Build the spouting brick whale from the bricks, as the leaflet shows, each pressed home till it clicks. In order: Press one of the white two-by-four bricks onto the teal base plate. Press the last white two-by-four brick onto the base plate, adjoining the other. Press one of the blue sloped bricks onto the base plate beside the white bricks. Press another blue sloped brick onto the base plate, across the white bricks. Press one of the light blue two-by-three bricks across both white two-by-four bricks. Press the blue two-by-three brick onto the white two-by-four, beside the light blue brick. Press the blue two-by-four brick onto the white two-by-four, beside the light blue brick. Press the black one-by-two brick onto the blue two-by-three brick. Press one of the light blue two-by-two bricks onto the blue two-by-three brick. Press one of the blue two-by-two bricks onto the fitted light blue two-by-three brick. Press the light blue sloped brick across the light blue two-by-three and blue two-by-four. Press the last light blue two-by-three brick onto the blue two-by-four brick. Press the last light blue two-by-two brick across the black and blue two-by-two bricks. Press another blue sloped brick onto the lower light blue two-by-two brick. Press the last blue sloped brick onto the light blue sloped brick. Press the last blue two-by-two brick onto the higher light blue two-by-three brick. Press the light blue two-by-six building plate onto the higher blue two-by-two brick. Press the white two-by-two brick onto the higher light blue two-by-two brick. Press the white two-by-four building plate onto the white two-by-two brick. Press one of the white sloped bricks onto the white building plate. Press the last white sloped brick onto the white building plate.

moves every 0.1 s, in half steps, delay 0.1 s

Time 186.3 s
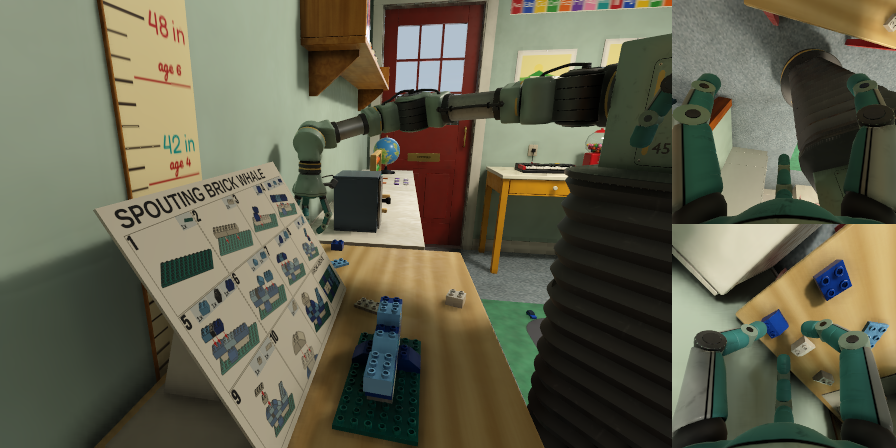C516 R481572486495600501526502403046t500469646i527515646m473515646e553494493 L592505327500600500447500585142t500582647i571459647m429459647e620465266

hold
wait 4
R503500500
hold
hold
hold
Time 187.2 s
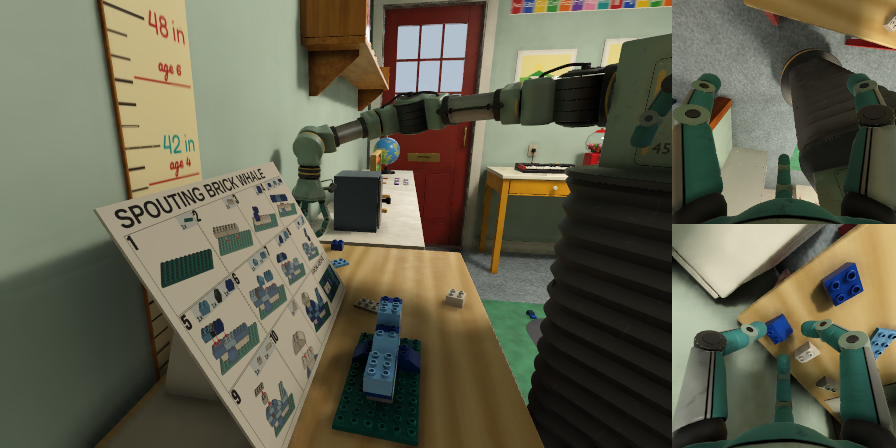C516 R481573486495600501526502403046t500469646i527515646m473515646e553495493 L592505327500600500447500585142t500582647i571459647m429459647e620465266

R501514502
R501528502
R501536502
R503534503
R503526503
R504516502
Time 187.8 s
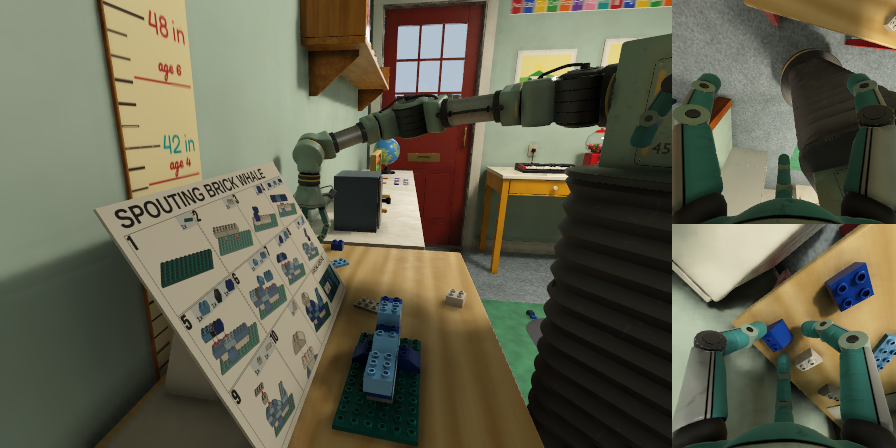C516 R481579486495600501526502403046t500469646i527515646m473515646e552498491 L592505327500600500447500585142t500582647i571459647m429459647e619465266

R503508500
hold
hold
Rt500503500i497499500m503499500
R503500503t500511500i490495500m510495500
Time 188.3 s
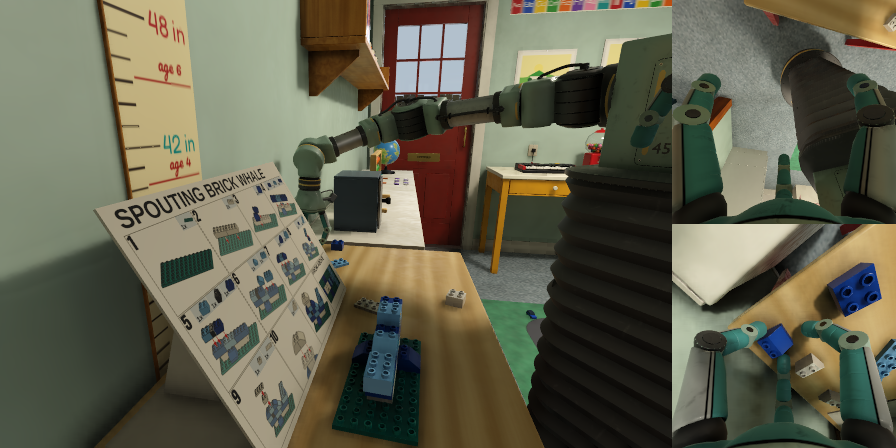C516 R481581486495600501526502403045t500469646i527515646m474515646e551499491 L592505327500600500447500585142t500582647i571459647m429459647e619465266

Rt500511500
Ri493496500m507496500
Rt500503498i496498498m505495497
Rt500508495i491495494m512490492
R501502502t500512493i487492491m518487489
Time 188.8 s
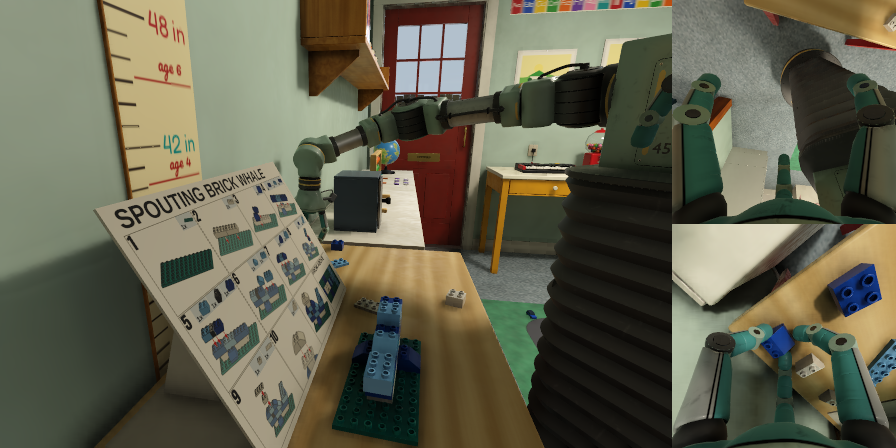C516 R481581486495600501526502403029t500475647i516509645m480514646e551499491 L592505327500600500447500585142t500582647i571459647m429459647e619465266

Rt500513494m515488491
Rt500516494i492495496m514485492
Ri497499500m511483493
Ri499500502m511482493
Ri500500501m511481492
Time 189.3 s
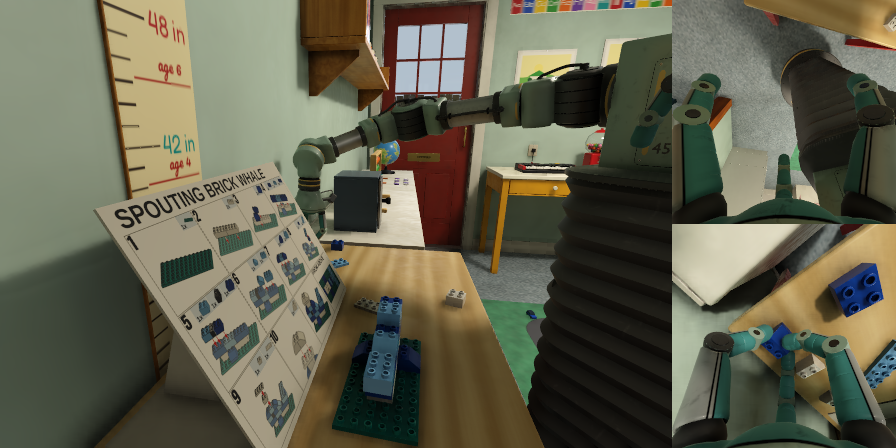C516 R481581486495600501526502403018t500477646i505503639m484516645e551499490 L592505327500600500447500585142t500582647i571459647m429459647e619465266

Rm511480491
hold
R503498500m511479490
R504490502
R503478500i501501501m511478491
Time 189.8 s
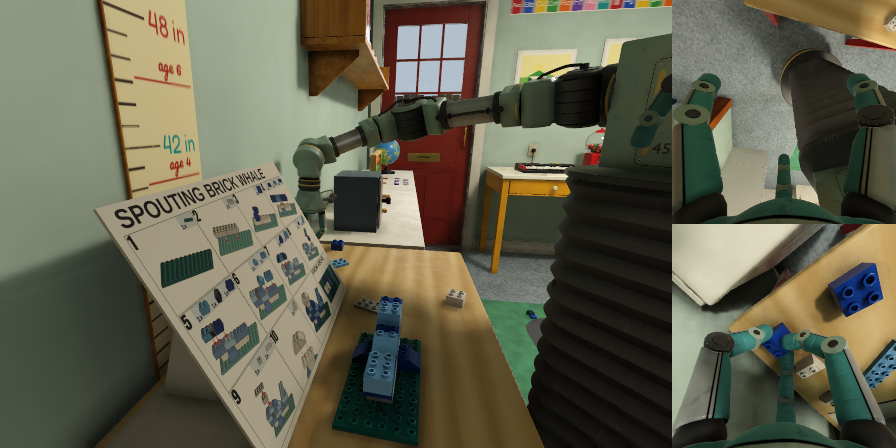C516 R481581486495600501526502403019t500477646i505503639m483514646e551498491 L592505327500600500447500585142t500582647i571459647m429459647e619465266

R506458495500494500500
R513442484500482500500i498499499m511479491
R525436464502460499500
R537438444502440499500
R544446425503422497500
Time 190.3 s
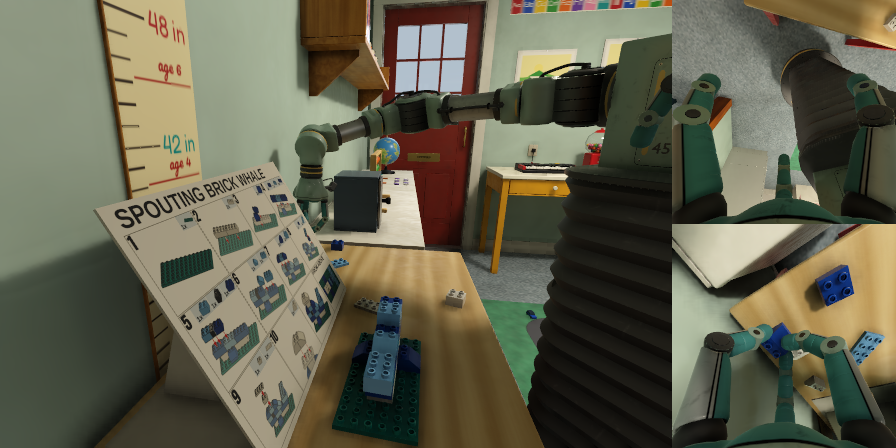C516 R484570481495600501544503410018t500476646i504502639m482514646e555493495 L592505327500600500447500585142t500582647i571459647m429459647e620465266

R550454415503410497500e505472509
R552462408505404496500
R550468407505402496500
R549474405505402496500
R546478405503402497500m511479490
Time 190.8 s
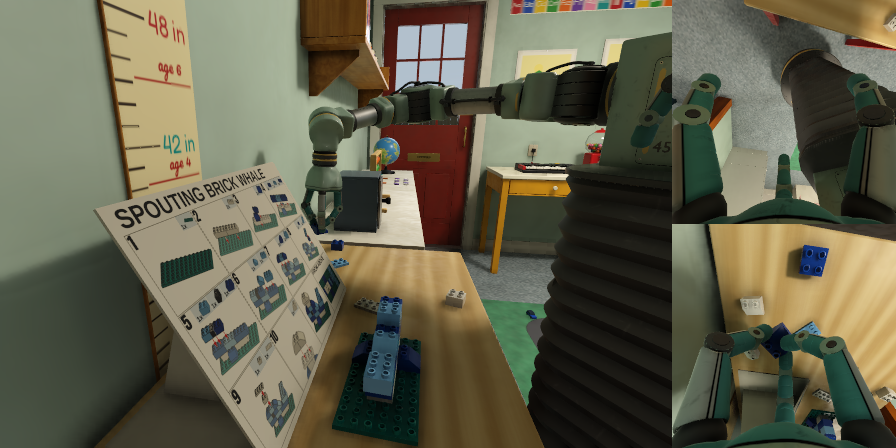C516 R494562461496600502591504459018t500476646i503502638m481514646e556488497 L592505327500600500447500585142t500582647i571459647m429459647e619464266

R544480405503402497500
R544482405503402497500
R541484405503402495500
R539484403503402495500e461482449
R537486403502400496500e457478442
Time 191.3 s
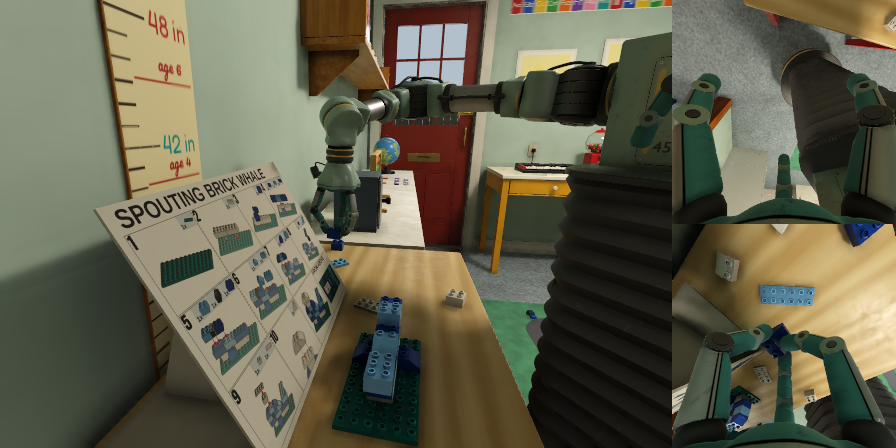C516 R503558440497600502595502530018t500476646i503502638m480513646e552485492 L592505327500600500447500585142t500582647i571459647m429459647e619464266

R535488404502400496500
R534488405502400496500
R532490404502402496500
R531490402502402496500
R528492402502400496500
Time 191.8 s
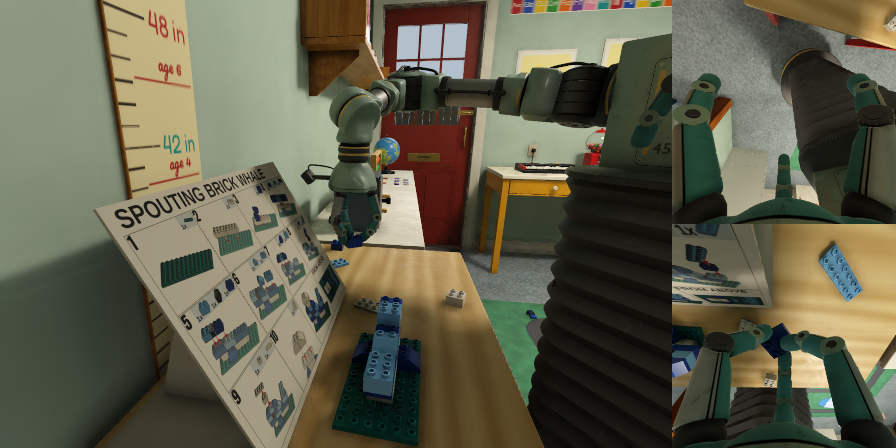C516 R510556419498600503550499587018t500476646i503502638m480513646e544481479 L592505327500600500447500585142t500582647i571459647m429459647e619464266

R525492402502400496500
R524494403500400497500
R523494401499400496500
R521496403499400496500
R518496402501400494500
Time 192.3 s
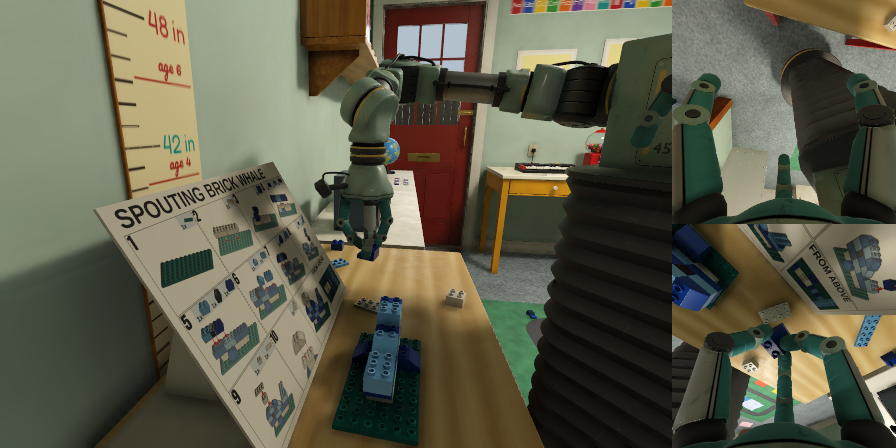C516 R515555397499600503478497597018t500476646i503502638m480513646e536477462 L592505327500600500447500585142t500582647i571459647m429459647e619464266

R515498402502400496500
R514498400500400497500
R511500400499400496500
R511500400499402496500
R508502400499402496500
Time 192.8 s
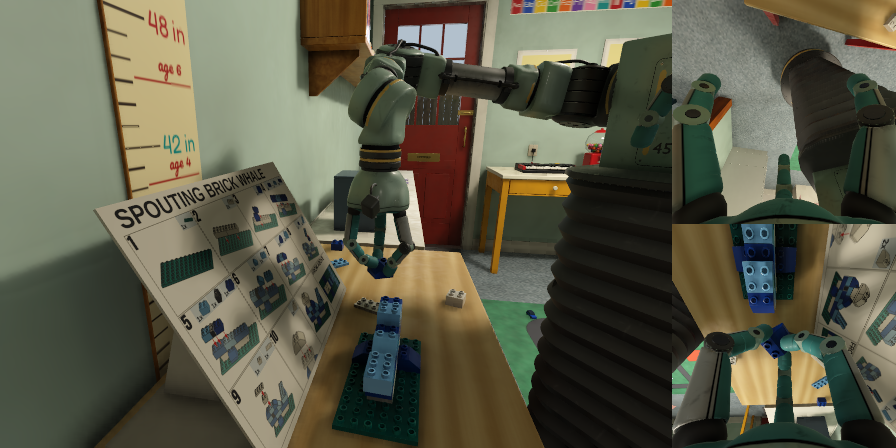C516 R517555376501600504418498557018t500476646i503502638m480513646e533475440 L592505326500600500447500585142t500582647i571459647m429459647e619464266

R507502404499404496500
R505504411499408496500
R503506425499422496500
R505508439499436498500
R501510460499458498500
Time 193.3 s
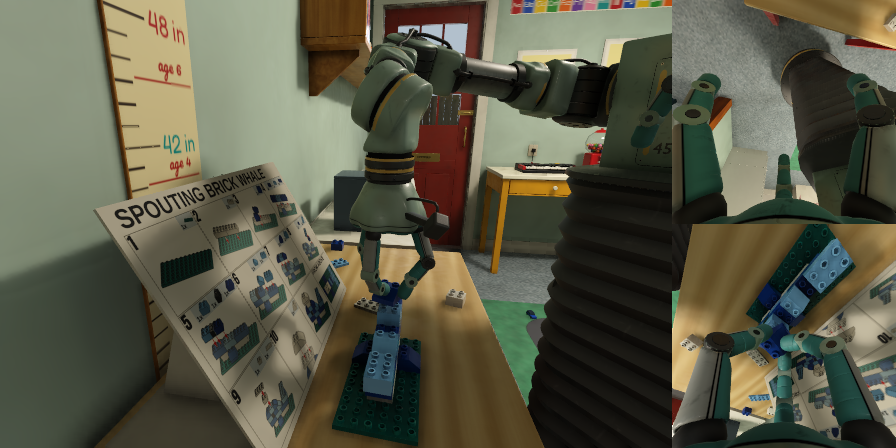C516 R518556357501600504400502497018t500476646i503502638m480513646e534476421 L592505326500600500447500585142t500582647i571459647m429459647e619464266

R502512477499476498500
R501508492499490498500
R502504499498496501500
hold
hold
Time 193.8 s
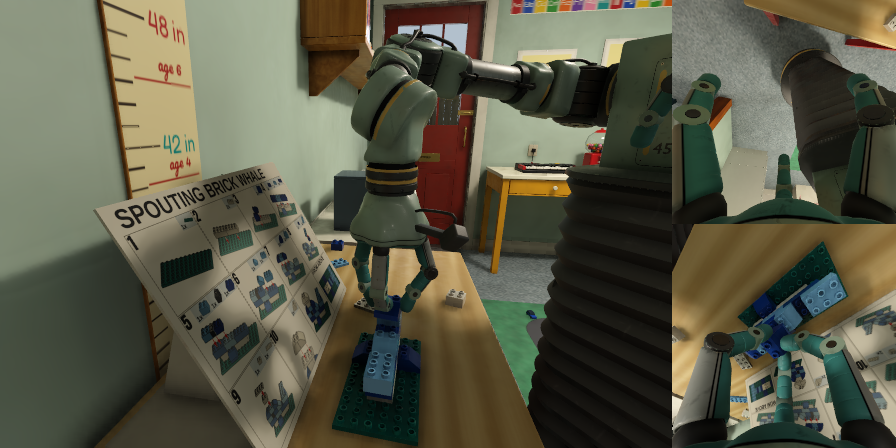C516 R518558353501600504401502486018t500476646i503502638m480513646e534477417 L592505327500600500447500585142t500582647i571459647m429459647e619464266

hold
hold
R501498504
R502496506
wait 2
R501498504
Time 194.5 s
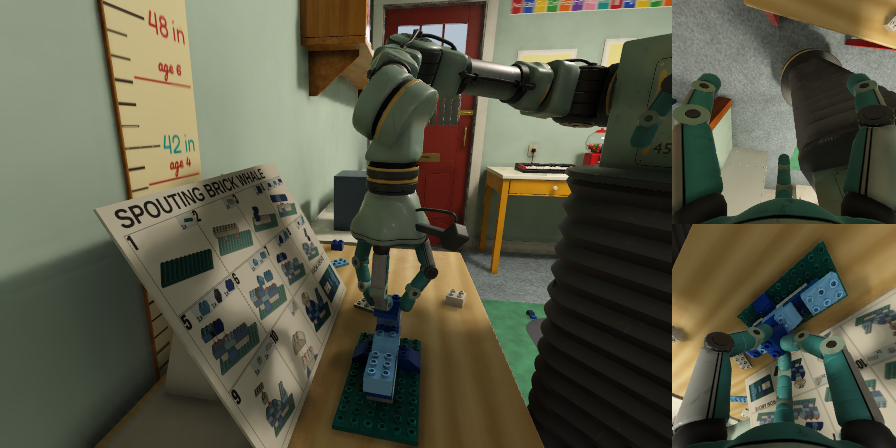C516 R518558354501600504401501486018t500476646i503502638m480513646e534477418 L592505327500600500447500585142t500582647i571459647m429459647e619464266

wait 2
R501502502500486497500
R502506499502476496500
R502516499500476497500
R503522500
R503524503
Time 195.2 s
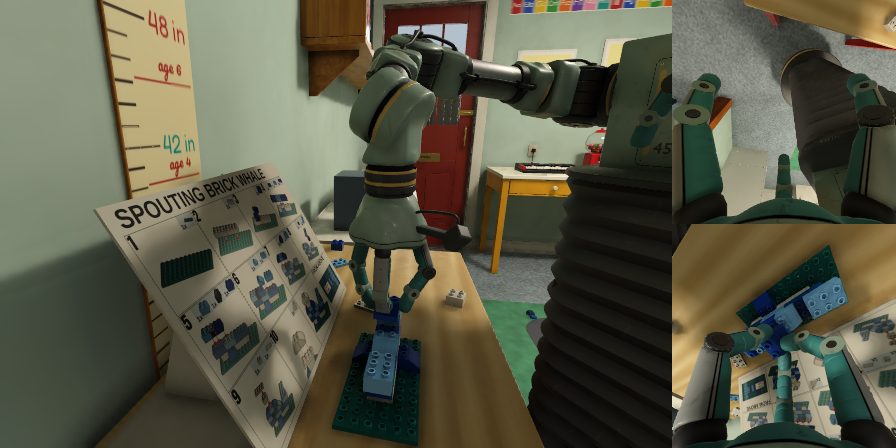C516 R518559353502600504403503475018t500476646i503502638m480513646e534478417 L592505326500600500447500585142t500582647i571459647m429459647e619464266

R504520507
R501516507500500500500
R502512506
R501510504
R503508503
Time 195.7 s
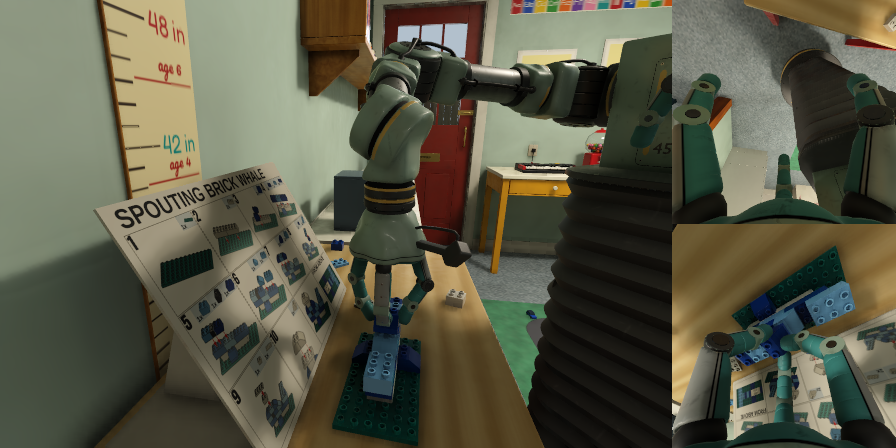C516 R518564354502600504403503474018t500476646i503502638m480513646e534481417 L592505327500600500447500585142t500582647i571459647m429459647e619464266

hold
hold
hold
R501504504496500501500
R502506506491500502500
R501508507490500503500
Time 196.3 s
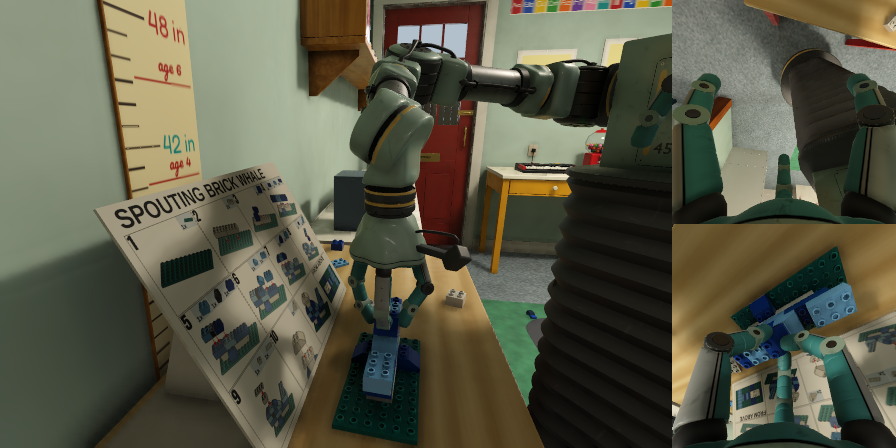C516 R518564354502600503403503474018t500476646i503502638m480512646e533481418 L592505326500600500447500585142t500582647i571459647m429459647e619464266

R502510506490500503500t501516493m512481491
R502514506490500503500
R502516506490500503500
R501516507493500501500
R501516507
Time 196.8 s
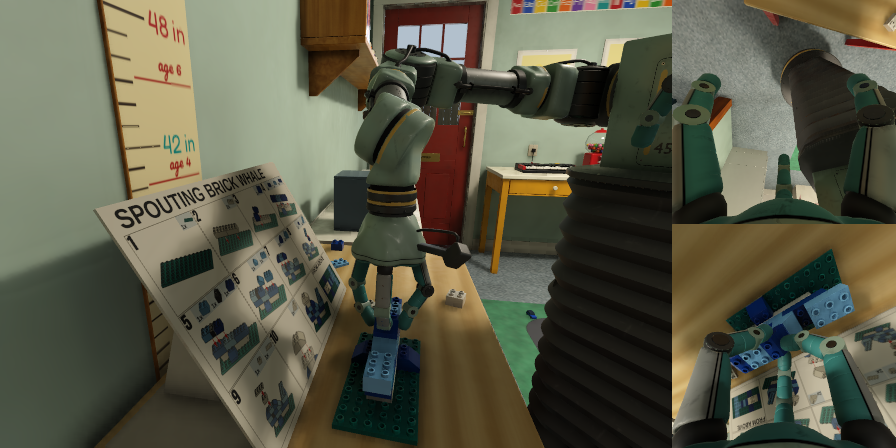C516 R518565354499600496403498474018t500477646i503502638m480513646e533482422 L592505327500600500447500585142t500582647i571459647m429459647e619464266

hold
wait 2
R502508506t500508497m507492497
R502500506t500501500m500500501
R502498506t500498500i501501500m499500500
R499498506t500497500i503502500m497500500
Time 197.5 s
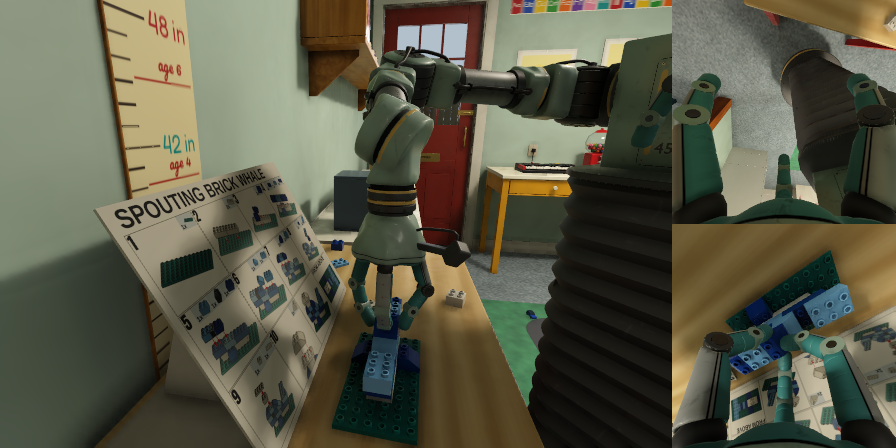C516 R518565354500600495403499474019t500476646i503502638m480514646e533483423 L592505327500600500447500585142t500582647i571459647m429459647e619464266

R501496504t500496500i504502501m497500500
Rt500494500i512507504m494502500
R503492503t500493500i516509506m494502500
R503490503t500497500i516509506m497501500
R503482503i512507504
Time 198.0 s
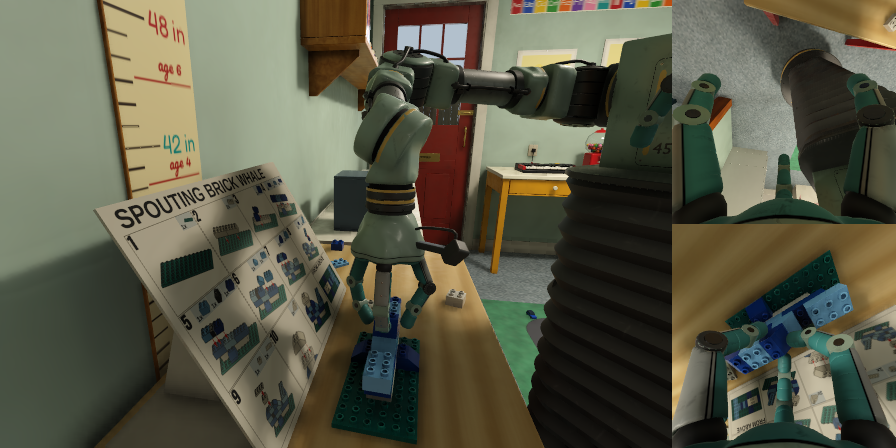C516 R518565354500600495403499474038t500468646i516509643m474516646e533482423 L592505327500600500447500585142t500582647i571459647m429459647e619464266

R501472504t500502500i508504502
R500462513500504500500t500501500i505502501
R498456530500512500500i503501501
R493462570500530500500
R486472612500550497500i501501501
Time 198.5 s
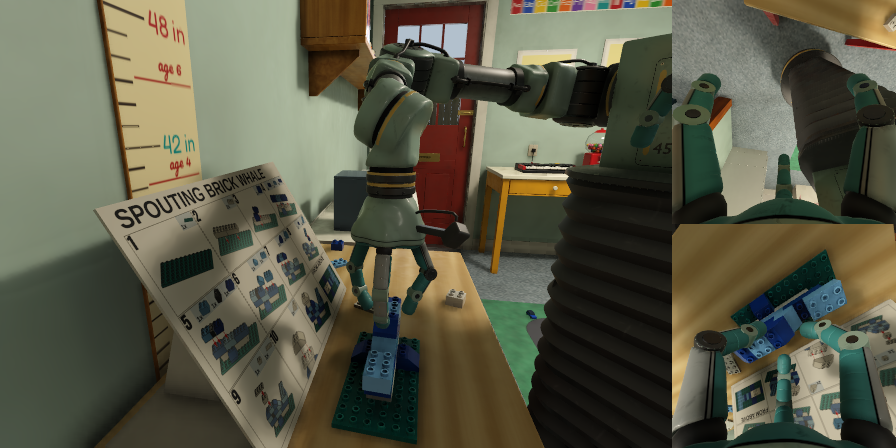C516 R517558357500600495402499478045t500469646i526515646m473516646e533477428 L592505326500600500447500585142t500582647i571459647m429459647e619464266

R481484645502562496500
R480492656502568496500
R482496657502568496500
R483498656503570497500
R483500656503570497500
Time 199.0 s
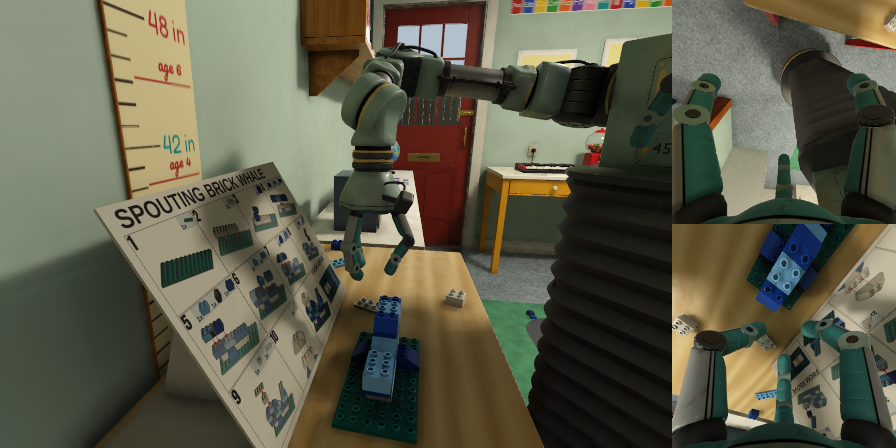C516 R513555386500600496403501523046t500469646i527516647m473516646e535476457 L592505327500600500447500585142t500582647i571459647m429459647e619464266

R483502656503570497500
R482504657500568497500
R480506656502568499500
R482510655502568499500
R482512655503568497500e550512580
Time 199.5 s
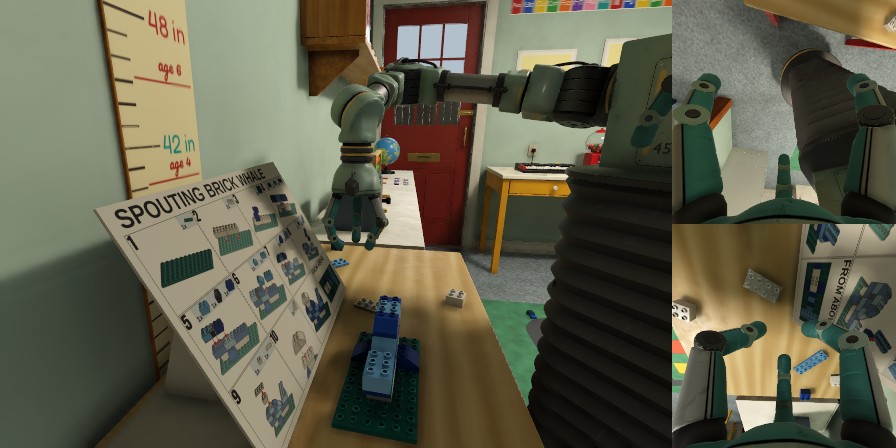C516 R509556419500600497427502568046t500469646i527516647m473516646e546479483 L592505327500600500447500585142t500582647i571459647m429459647e619464266

R482514655503568497500
R482514655502568499500
R482518655502570499500
R482524655502568499500
R482532652504568499500
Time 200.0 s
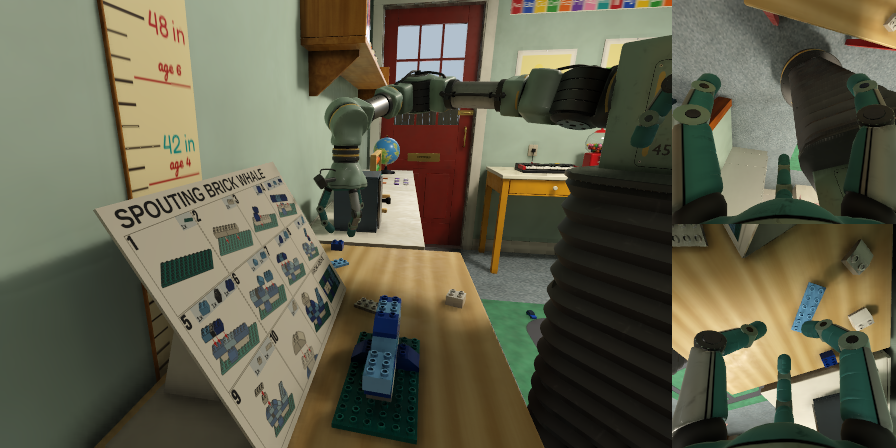C516 R505560452500600498470502595046t500469646i527516647m473516646e559484500 L592505327500600500447500585142t500582647i571459647m429459647e620465266

R483540646504564499500
R485546626503556500500
R487550601501544502500
R492546566501528502500
R496538537501516502500
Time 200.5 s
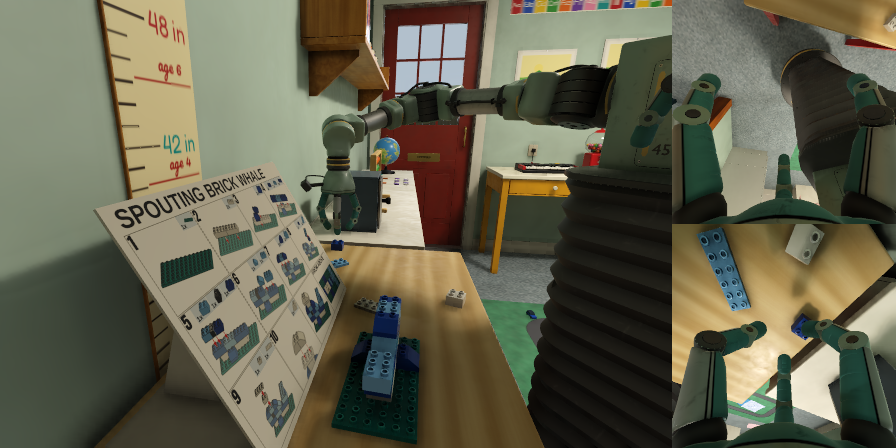C516 R502569479500600499512501599046t500469646i527516647m473516646e565489505 L592505327500600500447500585142t500582647i571459647m429459647e620465266

R500522516
hold
hold
hold
R501500502
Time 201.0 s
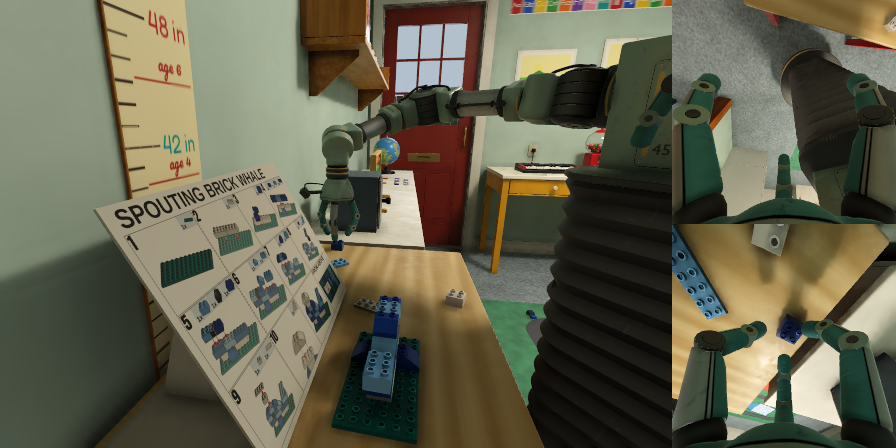C516 R502573482500600500517500599046t500469646i527516647m473516646e565490505 L592505327500600500447500585142t500582647i571459647m429459647e620465266

R501502502
R501514502
R501526502
R501534502
R501534502
R501526502
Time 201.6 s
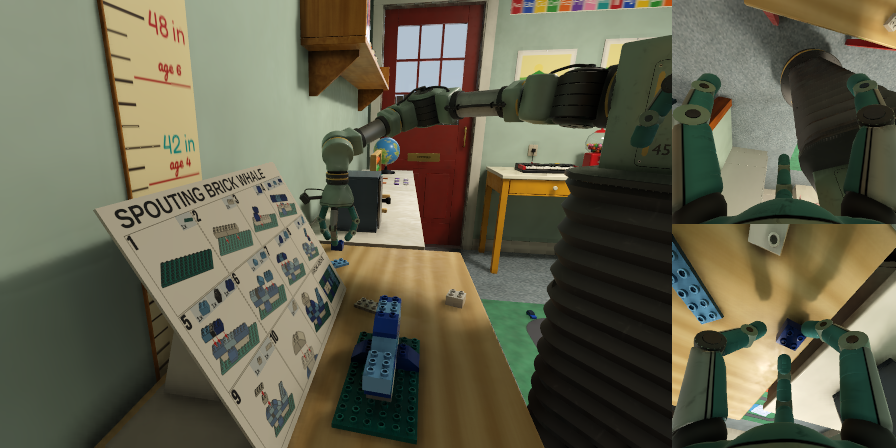C516 R501578482500600500516500599046t500469646i527516647m473516646e564491504 L592505327500600500447500585142t500582647i571459647m429459647e620465266

R501516502
R501508502
hold
hold
Rt500504500i496498500m503498500
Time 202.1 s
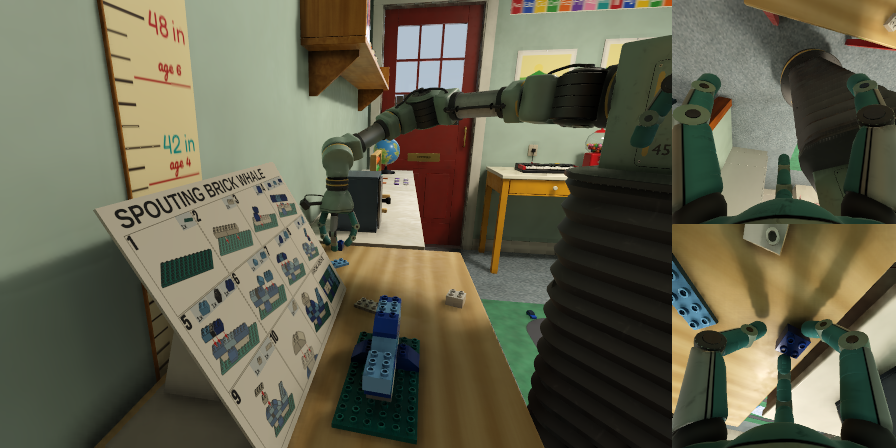C516 R501580482500600500516500599046t500469646i527516647m473516646e563491503 L592505327500600500447500585142t500582647i571459647m429459647e620465266

Rt500511500i489494500m510494500
Rt500511500
Rt500512500i489494500m510494500
Rt500499499i497499498m503499498
Rt500501498i491496495m508497496
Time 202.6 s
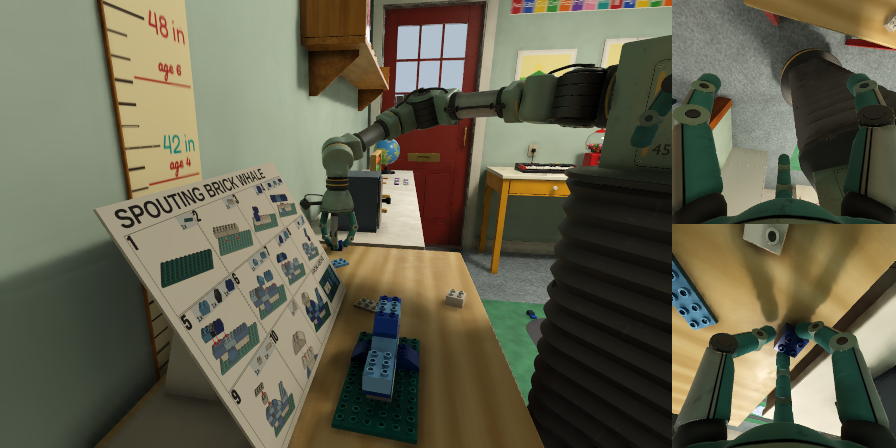C516 R501580482500600500516500599028t500482646i522511648m478511648e563491503 L592505327500600500447500585142t500582647i571459647m429459647e620465266

Rt500504496i485493491m515494492
Rt500509495i482491490m518492491
hold
Rt500504498i483495492
hold
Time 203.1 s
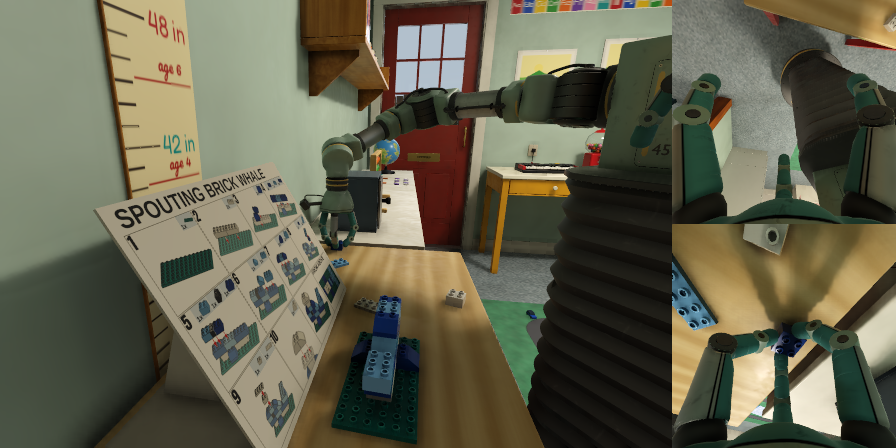C516 R501580482500600500516500599024t500484643i521507645m479508646e563491503 L592505327500600500447500585142t500582647i571459647m429459647e620465266

hold
hold
Ri483496492
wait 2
Ri483496493
R501500502
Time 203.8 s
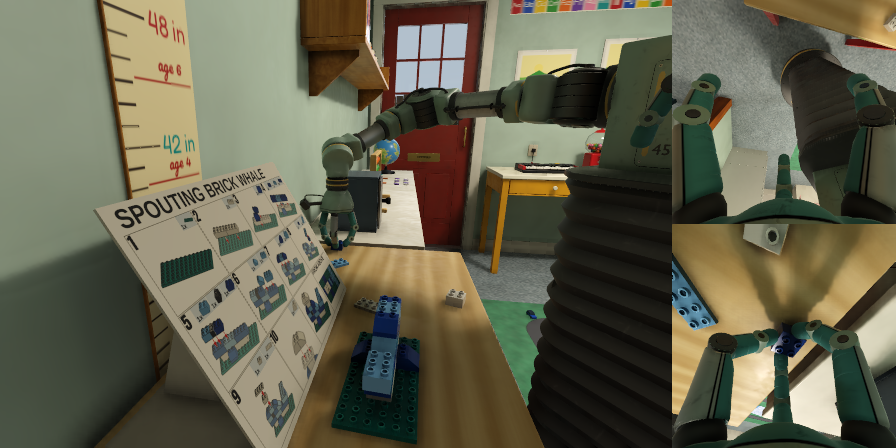C516 R501580482500600500516500599024t500484643i521507645m478508646e563491503 L592505327500600500447500585142t500582647i571459647m429459647e620465266

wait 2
R501490502i482497493m518496492
R503480497
R505468481e491484495
R506460457
R509452423
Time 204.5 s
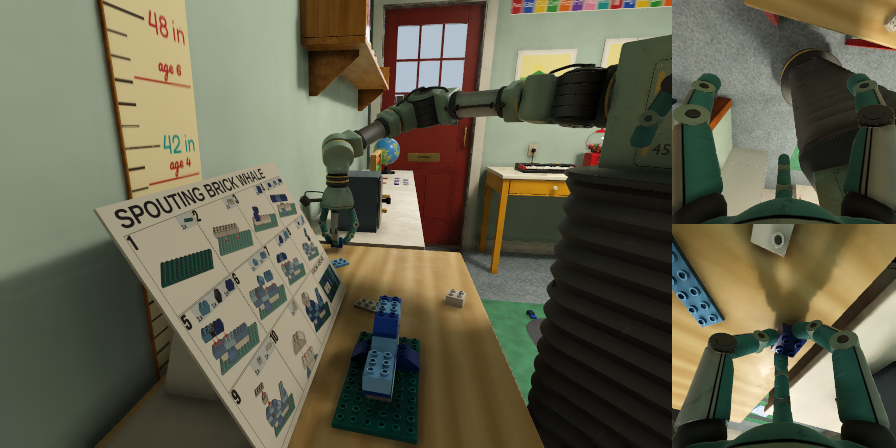C516 R502576479500600500516500599024t500484643i521507645m479508645e563489504 L592505327500600500447500585142t500582647i571459647m429459647e619464266

R512446395500502500500i482496492
R515440374
R515434361499504498500
R517436354
R518440351499504498500
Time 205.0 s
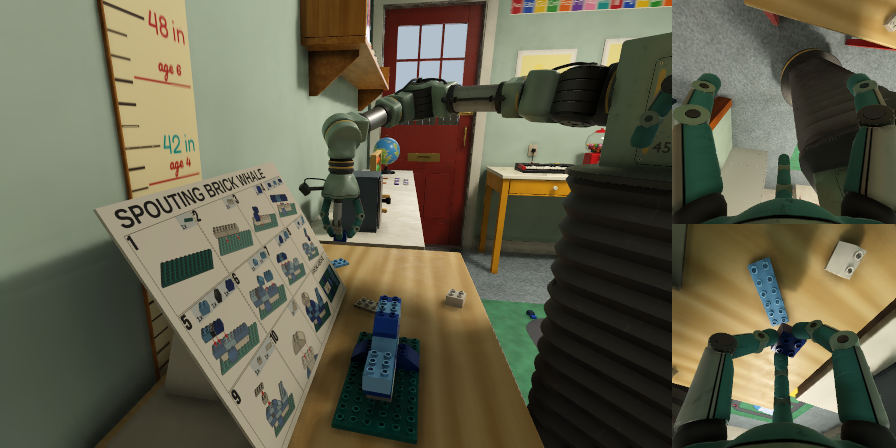C516 R504564452500600500518500598024t500484643i521507645m479508645e557485497 L592505327500600500447500585142t500582647i571459647m429459647e619464266

R518448348e433464412
R515454345498504501500
R514462344i482497492
R511470341500504500500
R513480339
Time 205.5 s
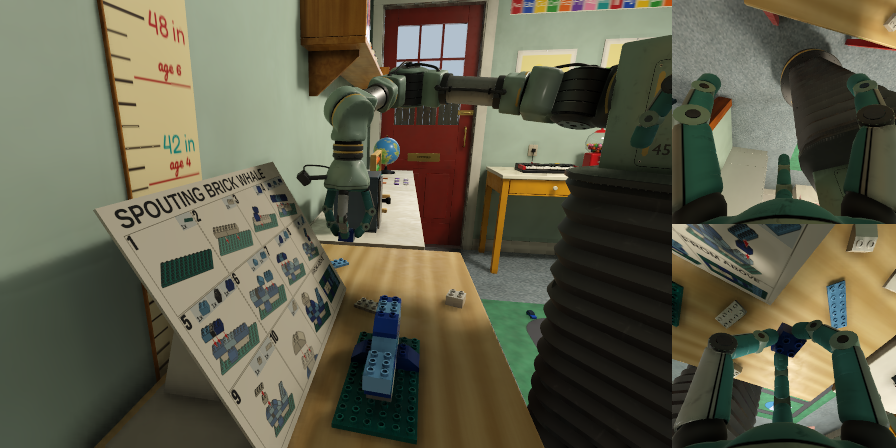C516 R507554419499600500520500598024t500484643i520507645m479508645e544478478 L592505326500600500447500585142t500582647i571459647m429459647e619465266

R513486339499504498500t500503499
R512492338m518497492
R513496339497504500500
R513502339500504500500
R513508339500504500500
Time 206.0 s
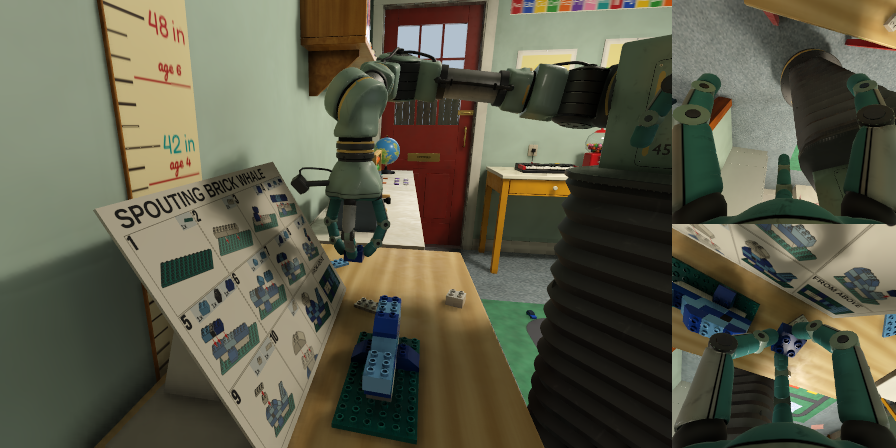C516 R509553384500600500523500597024t500484643i521507645m479508645e534477449 L592505327500600500447500585142t500582647i571459647m429459647e619465266

R513512339500504500500
R514518341502504499500
R515522348505504496500m519497492
R514528356507502496500
R513528378509502495500
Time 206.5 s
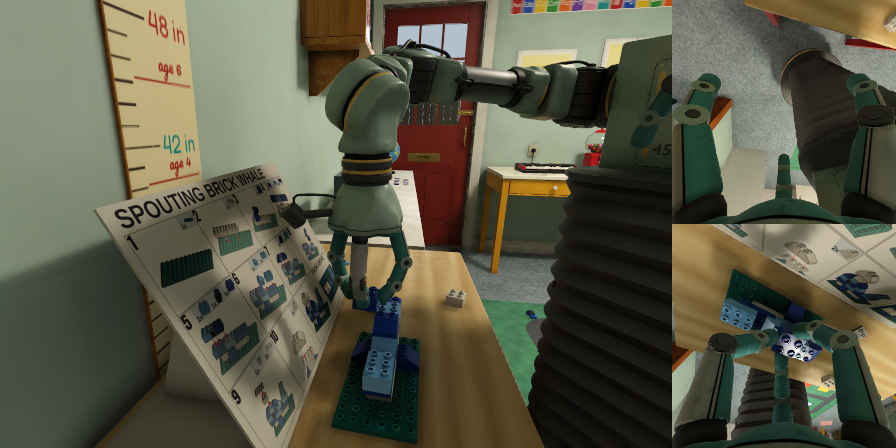C516 R511557350503600504526496596024t500484643i521507645m479508645e534482413 L592505326500600500447500585142t500582647i571459647m429459647e619464266

R512526405507500496500
R509520438506500498500
R506514467i481497492
R505508488
L501498504
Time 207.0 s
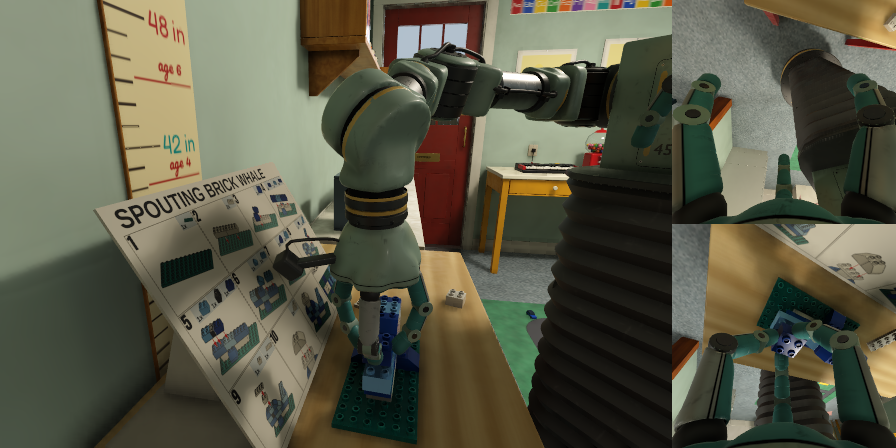C516 R513562335505600508526491596024t500485643i521507645m479508645e541487394 L592505326500600500447500585142t500582647i571459647m429459647e619464267

hold
hold
R501502504
R501506504499502498500
R502510506
R504510505i481498492
